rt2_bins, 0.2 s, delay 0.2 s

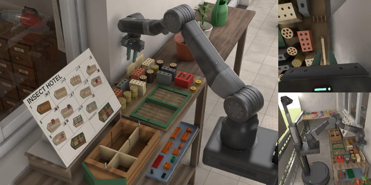R 710 -310 951, 12 -1 -99, 99 -6 12, 24. Base. Camera -94 1282 1995, 35 -74 -58, -90 -43 0

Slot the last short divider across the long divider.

0 128 125 119 128 128 128 199 128 128 128
